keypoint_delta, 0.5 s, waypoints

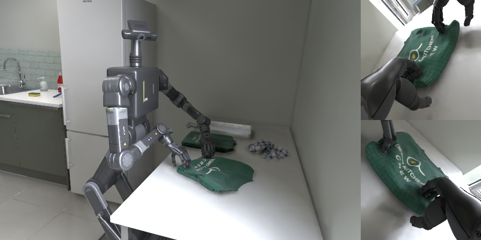R 30 617 1319, 13 99 -6, 91 -14 -38, 57, tips 15 11 124, 21 83 126, 4 83 126, -13 83 122, -27 85 110. L 173 617 1469, 2 99 -14, -16 14 98, 58, tips 15 -10 124, 21 -83 126, 4 -83 125, -13 -83 122, -27 -85 109. Base. Camera 1450, 1 26 96, 100 -4 0

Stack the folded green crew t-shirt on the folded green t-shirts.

R499471499500498497494502505t500500500i500500500m501500499r500500500l500500500 L499470500498501509505502501t500500500i500500499m501500500r500500500l500500500
